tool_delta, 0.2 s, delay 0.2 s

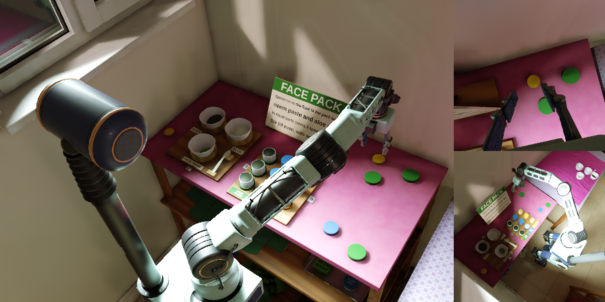R 359 1067 983, 12 98 14, 78 0 -63, 62. Base. Camera 1146, -10 72 69, 99 13 0

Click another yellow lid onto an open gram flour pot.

R508510528499503500500
